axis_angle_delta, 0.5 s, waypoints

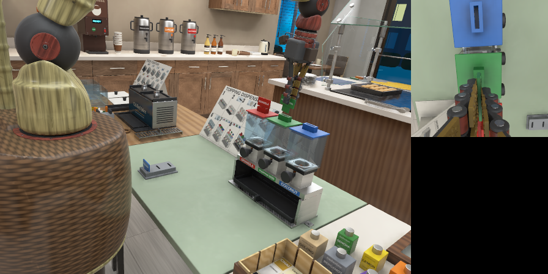R 652 -255 1131, 2 9 -100, -98 18 0, 3. Base. Camera -195 -728 1337, 67 65 -36, 72 -69 8

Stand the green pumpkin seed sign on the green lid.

position: 0.0 -0.4 -1.0; gripper: 0.0
base: 0.0 0.0 0.0
